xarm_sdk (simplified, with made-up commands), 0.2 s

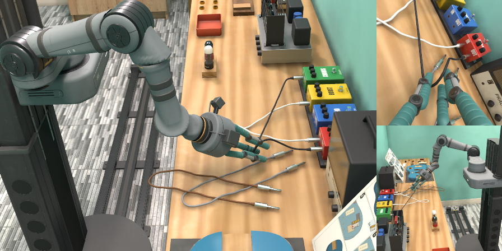R 590 -161 48, 71 34 -61, 56 25 79, 24. Base. Camera 497 -1173 884, -7 80 -59, 100 4 -6
arm.set_servo_cartesian([589.7, -161.0, 48.2, 127.9, -0.5, 114.8])
arm.set_gripper_position(161)
base.move(0.0, 0.0, 0.0)

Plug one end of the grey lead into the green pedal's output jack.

arm.set_servo_cartesian([587.6, -167.4, 45.2, 128.1, -0.1, 114.6])
arm.set_gripper_position(159)
